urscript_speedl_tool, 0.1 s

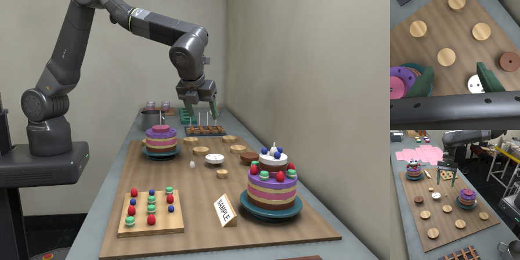R 24 192 940, 21 85 48, 91 1 -41, 71. Base. Camera 357, 0 25 97, 100 0 0

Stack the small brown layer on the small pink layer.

speedl(in_tool([-0.034, 0.196, 0.111, 0.00, 0.00, 0.00]), a=5)
rq_move(90)
set_base([0.000, 0.000, 0.00])
